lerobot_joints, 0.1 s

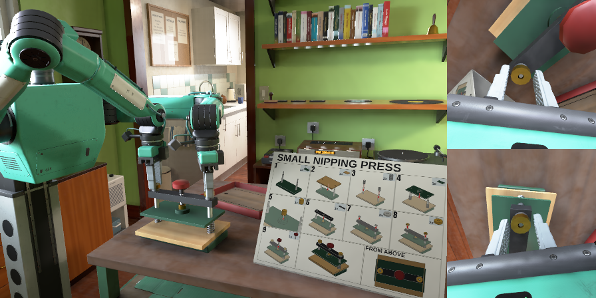R joints 121 3 -120 108 115 -57 73, 447 61 160, 1 0 -100, -29 96 0, 38. L joints 90 22 -89 86 -91 91 -80, 637 64 159, 0 1 -100, -60 80 0, 38. Torso joints 684. Base. Camera 1148 -758 483, -48 85 -21, 88 48 -3
{"right_j1.pos": 121.3, "right_j2.pos": 3.3, "right_j3.pos": -119.8, "right_j4.pos": 108.4, "right_j5.pos": 115.1, "right_j6.pos": -57.2, "right_j7.pos": 72.7, "right_grip.pos": 34, "left_j1.pos": 89.7, "left_j2.pos": 22.2, "left_j3.pos": -88.7, "left_j4.pos": 85.6, "left_j5.pos": -91.0, "left_j6.pos": 91.4, "left_j7.pos": -79.6, "left_grip.pos": 35, "t1.pos": 684.0, "forward.pos": 0.0, "left.pos": 0.0, "turn_left.pos": 0.0}

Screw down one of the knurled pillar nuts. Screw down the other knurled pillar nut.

{"right_j1.pos": 117.9, "right_j2.pos": 5.0, "right_j3.pos": -116.6, "right_j4.pos": 108.3, "right_j5.pos": 111.6, "right_j6.pos": -60.7, "right_j7.pos": 47.0, "right_grip.pos": 40, "left_j1.pos": 89.5, "left_j2.pos": 22.1, "left_j3.pos": -88.4, "left_j4.pos": 85.3, "left_j5.pos": -91.0, "left_j6.pos": 91.6, "left_j7.pos": -51.8, "left_grip.pos": 40, "t1.pos": 683.9, "forward.pos": 0.0, "left.pos": 0.1, "turn_left.pos": 0.0}
